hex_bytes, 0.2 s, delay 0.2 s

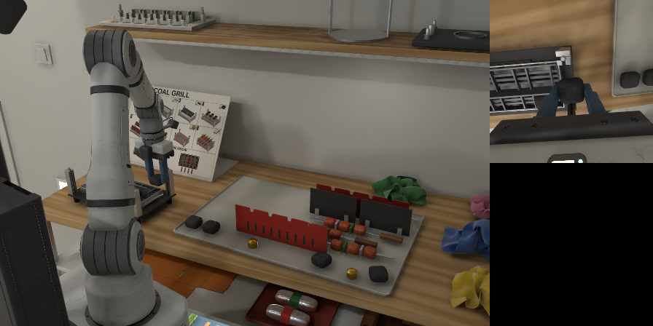R -282 662 1357, 0 100 0, 85 0 -53, 41. Base. Camera 1638, -1 42 91, 100 3 0

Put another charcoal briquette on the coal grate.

81C71E845800800800B95800800800
